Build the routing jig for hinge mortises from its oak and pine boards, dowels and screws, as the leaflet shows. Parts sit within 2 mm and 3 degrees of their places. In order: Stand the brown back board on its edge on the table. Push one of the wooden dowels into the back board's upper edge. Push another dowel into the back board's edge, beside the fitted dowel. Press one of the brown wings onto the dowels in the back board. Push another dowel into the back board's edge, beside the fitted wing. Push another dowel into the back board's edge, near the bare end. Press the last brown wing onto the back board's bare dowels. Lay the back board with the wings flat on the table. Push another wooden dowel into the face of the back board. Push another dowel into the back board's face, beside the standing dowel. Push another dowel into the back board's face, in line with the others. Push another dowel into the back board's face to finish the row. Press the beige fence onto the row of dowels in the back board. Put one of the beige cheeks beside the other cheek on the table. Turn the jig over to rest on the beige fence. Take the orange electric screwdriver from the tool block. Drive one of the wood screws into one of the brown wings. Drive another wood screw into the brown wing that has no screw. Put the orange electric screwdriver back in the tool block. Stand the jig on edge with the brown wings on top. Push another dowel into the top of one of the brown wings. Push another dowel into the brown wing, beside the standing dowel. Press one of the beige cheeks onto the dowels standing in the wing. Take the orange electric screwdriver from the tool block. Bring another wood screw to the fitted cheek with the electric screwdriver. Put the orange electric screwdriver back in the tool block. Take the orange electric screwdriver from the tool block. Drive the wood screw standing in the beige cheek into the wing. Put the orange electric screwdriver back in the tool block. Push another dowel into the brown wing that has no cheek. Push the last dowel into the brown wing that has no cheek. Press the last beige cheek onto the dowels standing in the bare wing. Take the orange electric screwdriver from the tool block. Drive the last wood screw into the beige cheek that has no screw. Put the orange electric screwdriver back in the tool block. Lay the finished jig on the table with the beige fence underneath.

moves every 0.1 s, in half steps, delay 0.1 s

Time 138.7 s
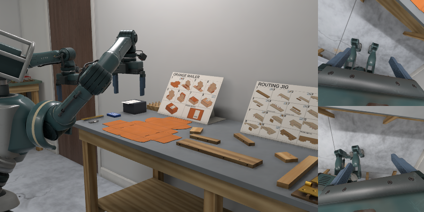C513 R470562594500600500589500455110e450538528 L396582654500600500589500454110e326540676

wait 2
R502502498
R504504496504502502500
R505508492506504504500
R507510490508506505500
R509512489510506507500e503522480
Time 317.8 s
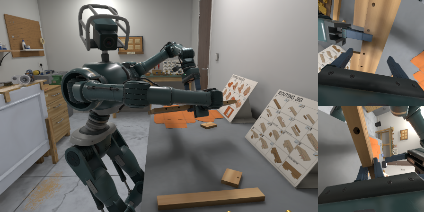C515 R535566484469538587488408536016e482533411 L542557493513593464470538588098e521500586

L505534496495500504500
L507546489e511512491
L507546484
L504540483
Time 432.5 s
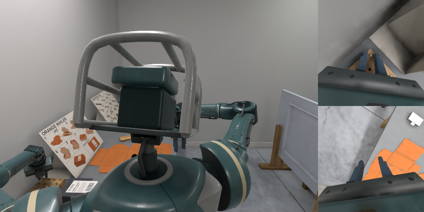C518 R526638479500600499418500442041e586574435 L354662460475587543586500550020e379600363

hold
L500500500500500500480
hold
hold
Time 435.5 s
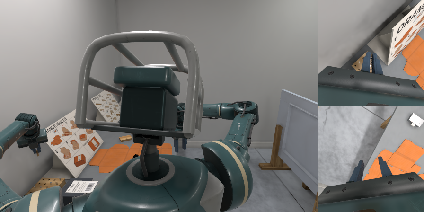C518 R528638479500600499418500442041e588574435 L356625459475587543586500551006e381584361

B481478508
B477475509
B474471510
B472468511
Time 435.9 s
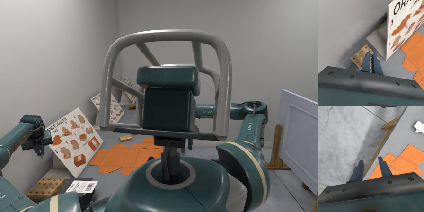C518 R536638476500600499420500440041e597574434 L365625453474587542585500553006e391584355

B470465512
B468463513
B466462514
B466461513
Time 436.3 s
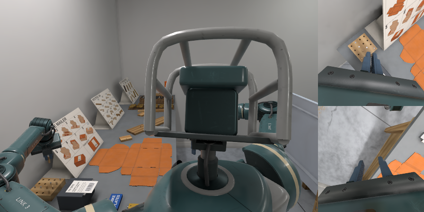C518 R549638473500600499422500438041e612574432 L379625443473587541583500556006e410584347

B465460514
B466461514
B467462514
B468464512
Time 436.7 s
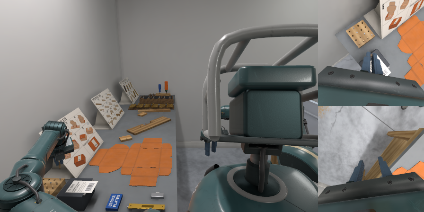C518 R565638469500600499425499434041e630574431 L397625432471587540581500559006e430584337

B469465512
B471468511
B474470511
B477474509
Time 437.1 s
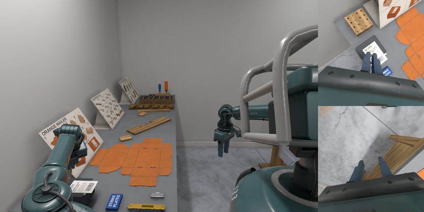C518 R578638466500600499427500432041e645574431 L411625424470587539579500562006e450584330

B480477508
B484481507
B488486505
B492491503
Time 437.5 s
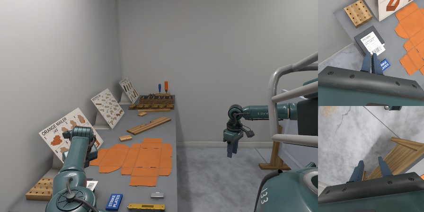C518 R589638465500600499429499430041e656574431 L423624418468587538577500564006e462584325

B495495502
hold
B501499500
B503497501
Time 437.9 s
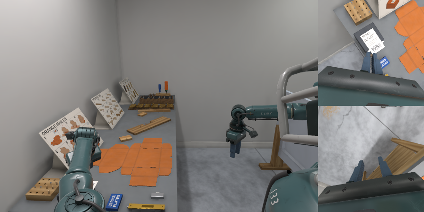C518 R592638464500600499429499429041e658574431 L426625416468587538577500564006e466584324

B505495502
B506493502
B507491502
B508490503
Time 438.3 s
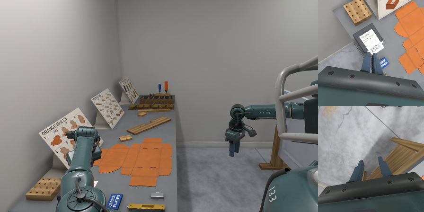C518 R591638467500600499429500429041e658574434 L426625418468587538576500565006e466584326

B509488504
B511487505
B512485506
B513484506
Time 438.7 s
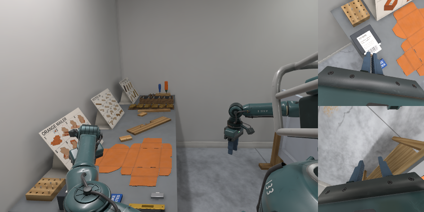C518 R591638473500600499430500428041e659574441 L426625422468587538576500565006e468584331

B514482506
B516481506
B517479507
B519478508
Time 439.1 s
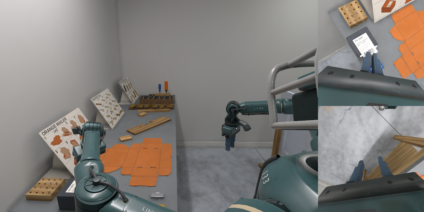C518 R591638482500600499431500427041e659574451 L427625429467587537574500567006e470584338

B520477508
B521475509
B522473509
B523472510
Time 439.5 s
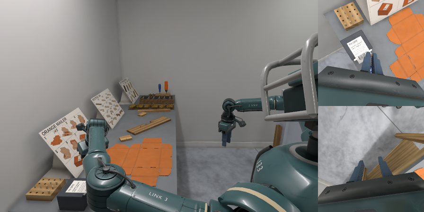C518 R590638494500600499433500426041e659574465 L427625437466587536573500569006e473584347

B524471510
B525470511
B525469511
B526468511
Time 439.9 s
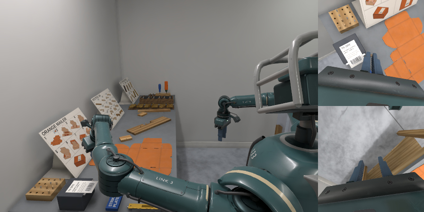C518 R589638510500600499435500424041e658574482 L427625448465587535571500571006e476584359

B528467511
B529466512
B529465512
B530464513
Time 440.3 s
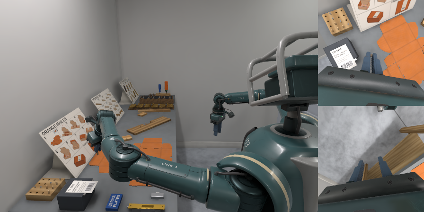C518 R587638527500600499438500421041e657574502 L428625460464587534568500573006e479584373

B531463513
B531463513
B532462513
B533461513
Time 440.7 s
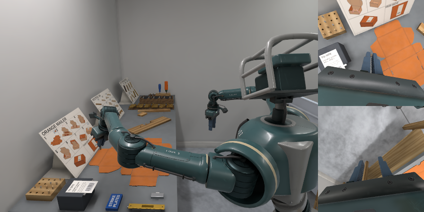C518 R583638546500600499441500419041e654574524 L427625473463587533565500576006e481584388

B533460514
B534459514
B534460514
B534459514
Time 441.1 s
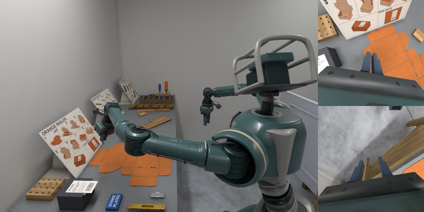C518 R579638567500600499444500417041e651574548 L426625488461587531562500578006e484584405

B534459514
B534459515
B535458515
B535458515
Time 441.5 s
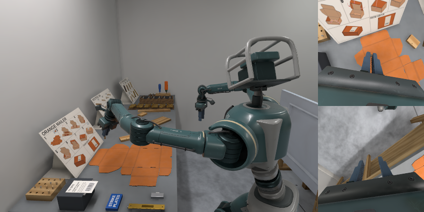C518 R574638588500600499448500415041e647574572 L425625502460587530559500581006e486584422

B536458514
B535459514
B535458515
B535458515
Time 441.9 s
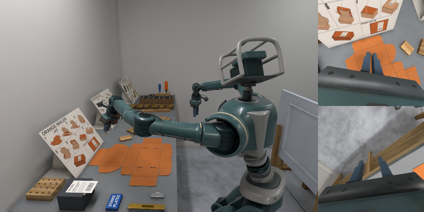C518 R568638610500600499452500412041e641574597 L422625518459587528555500583006e486584440

B535458515
B535459514
B534459514
B534459514
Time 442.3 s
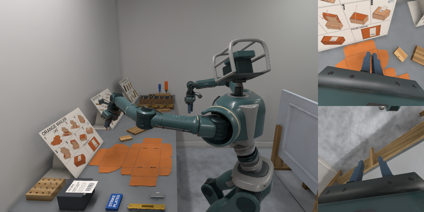C518 R561638631500600499456500410041e634574621 L419625533458587526552500586006e487584458

B533460514
B534460514
B533461514
B532462513
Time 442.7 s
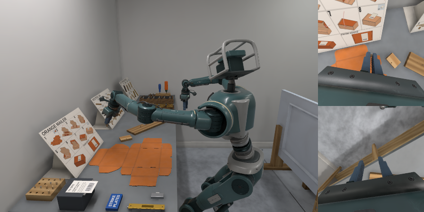C518 R553638651500600499459500409041e627574645 L415625547457587524548500588006e486584475

B531462513
B531462513
B531463513
B530465512
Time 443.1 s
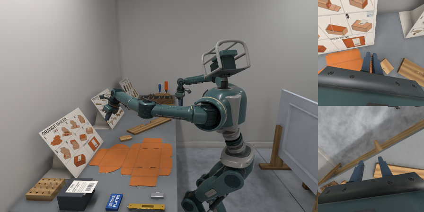C518 R546638668500600499462500407041e619574666 L412625559456587523545500589006e485584492

B529466512
B528467512
B527467511
B526468511
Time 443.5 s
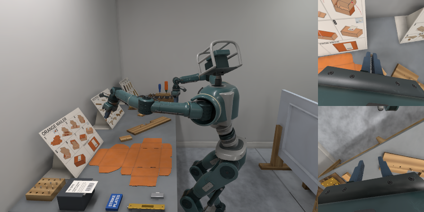C518 R538638685500600499466500406041e611574686 L408625571455587521542500591006e483584506

B525470511
B524471510
B523472509
B522473509
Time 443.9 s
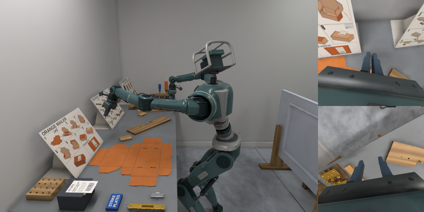C518 R529638701500600499469500405041e604574702 L404625583454587519539500592006e482584519

B521475509
B520476509
B519477508
B518478507
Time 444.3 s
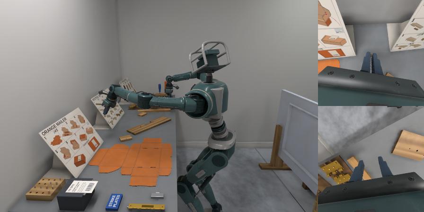C518 R523638713500600499472500404041e597574716 L400625591454587518536500593006e480584530

B517480507
B515482507
B514483506
B513485505
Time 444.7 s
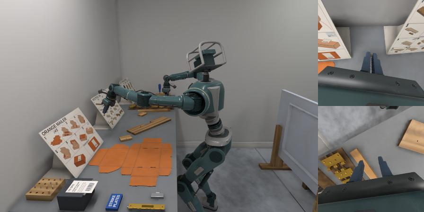C518 R517638723500600499474500403041e591574727 L397625598453587517534500594006e478584538

B512486505
B510488504
B508489504
B507491503
